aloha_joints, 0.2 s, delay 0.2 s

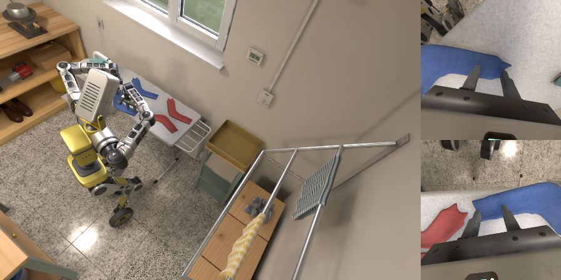R joints 98 -22 -91 65 -81 90 -118, 350 194 910, 0 0 -100, -43 90 0, 45. L joints -20 101 19 111 99 -86 -7, 360 413 909, 1 0 -100, 52 85 0, 45. Torso joints 328. Base. Camera -120 -891 2195, 49 35 -80, 75 -64 18
[-0.341, 1.761, 0.340, 1.937, 1.734, -1.495, -0.125, 0.41, 1.711, -0.383, -1.588, 1.137, -1.420, 1.565, -2.063, 0.41, 0.328, 0.000, 0.000, 0.000]

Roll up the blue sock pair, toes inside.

[-0.345, 1.755, 0.334, 1.939, 1.726, -1.488, -0.123, 0.41, 1.700, -0.380, -1.598, 1.148, -1.427, 1.553, -2.057, 0.41, 0.328, 0.000, 0.000, 0.000]
